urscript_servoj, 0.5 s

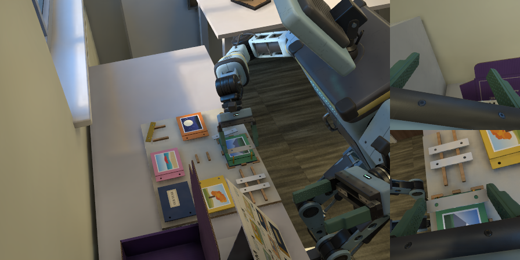R joints 75 58 -59 131 -93 59 -29, 378 -111 853, 1 69 -73, 100 0 1, 98. L joints 49 64 42 136 -120 82 1, 430 464 1247, 99 7 -8, 3 -90 -44, 110. Torso joints 374. Base. Camera 693 872 1855, -12 -74 -66, -97 23 -8
servoj([1.3007, 1.0064, -1.0294, 2.2811, -1.6302, 1.0215, -0.5071]) # right
rq_move(29) # right
servoj([0.8555, 1.1117, 0.7289, 2.3733, -2.0980, 1.4331, 0.0248]) # left
rq_move(0) # left
set_torso([0.374])
set_base([0.000, 0.000, 0.0000])

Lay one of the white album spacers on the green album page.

servoj([1.3211, 0.9364, -1.0698, 2.2816, -1.7373, 1.0755, -0.4178]) # right
rq_move(52) # right
